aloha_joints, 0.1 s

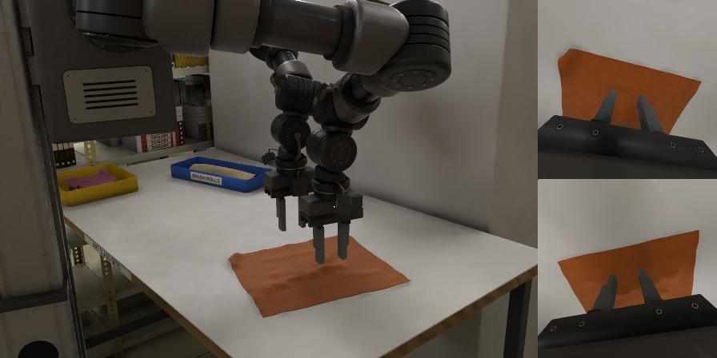R joints 81 10 -118 103 -63 -15 89, 415 -90 77, 0 0 -100, -100 -6 0, 37. L joints 82 9 -120 105 -62 -15 97, 405 92 76, -1 0 -100, 100 5 -1, 37. Torso joints 858. Base. Camera 22 -938 514, 29 91 -29, 95 -32 -4
[1.427, 0.157, -2.091, 1.833, -1.080, -0.267, 1.700, 0.34, 1.413, 0.170, -2.057, 1.801, -1.099, -0.264, 1.550, 0.34, 0.858, 0.000, 0.000, 0.000]

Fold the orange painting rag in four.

[1.400, 0.155, -2.127, 1.783, -1.034, -0.278, 1.644, 0.34, 1.371, 0.156, -2.072, 1.743, -1.074, -0.281, 1.519, 0.35, 0.858, 0.000, 0.000, 0.000]
